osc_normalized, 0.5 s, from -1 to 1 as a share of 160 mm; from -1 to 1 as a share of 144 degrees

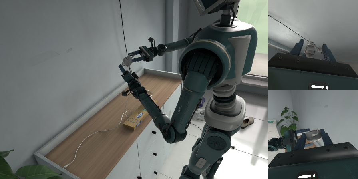R 525 -22 392, 52 85 -1, 82 -50 29, 50. L 547 48 336, 81 -50 31, 8 62 78, 64. Base. Camera -104 895 809, 49 -71 -50, -84 -53 -8

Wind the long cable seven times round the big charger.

[0.000, 0.000, 0.000, 0.000, 0.000, 0.000, 0.27, 0.000, 0.000, 0.000, 0.000, 0.000, 0.000, -0.16, 0.000, 0.000, 0.000]
